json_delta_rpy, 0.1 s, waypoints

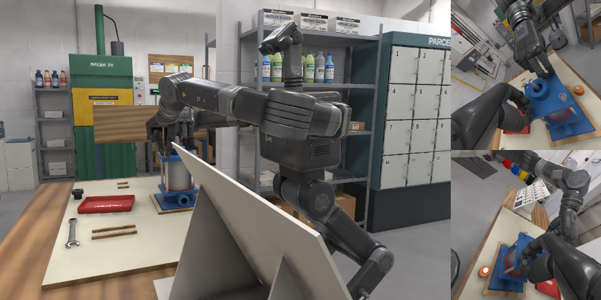R 392 -46 185, 3 9 -100, 27 96 10, 4, tips 15 37 124, 24 55 125, 6 58 125, -9 40 60, -21 40 54. L 480 46 186, 2 -10 -99, -17 98 -10, 5, tips 15 -37 124, 24 -57 125, 6 -57 125, -10 -40 60, -21 -40 55. Base. Camera 647 971 343, -35 -92 -16, -93 36 1

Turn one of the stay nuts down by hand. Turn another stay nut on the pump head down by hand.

{"right": {"position": {"x": -1.4, "y": 0.6, "z": 0.2}, "rotation": {"roll": 0.2, "pitch": -0.1, "yaw": -25.1}, "grip": 0.00, "thumb": {"thumb_x": 1.4, "thumb_y": 9.9, "thumb_z": -3.3}, "index": {"index_x": -0.5, "index_y": -4.3, "index_z": -1.2}, "middle": {"middle_x": -0.1, "middle_y": -5.6, "middle_z": -2.5}, "ring": {"ring_x": -0.5, "ring_y": 0.5, "ring_z": -1.8}, "little": {"little_x": 0.2, "little_y": 0.0, "little_z": -1.0}}, "left": {"position": {"x": 1.4, "y": -1.2, "z": 0.2}, "rotation": {"roll": 0.0, "pitch": 0.1, "yaw": -25.0}, "grip": 0.00, "thumb": {"thumb_x": -0.6, "thumb_y": -10.9, "thumb_z": -3.7}, "index": {"index_x": -1.1, "index_y": 4.8, "index_z": -1.8}, "middle": {"middle_x": -0.1, "middle_y": 6.3, "middle_z": -2.7}, "ring": {"ring_x": 0.0, "ring_y": -0.5, "ring_z": -2.7}, "little": {"little_x": 0.1, "little_y": -0.5, "little_z": -1.3}}, "base": {"forward": 0.1, "left": 0.2, "turn_left": 0.0}}
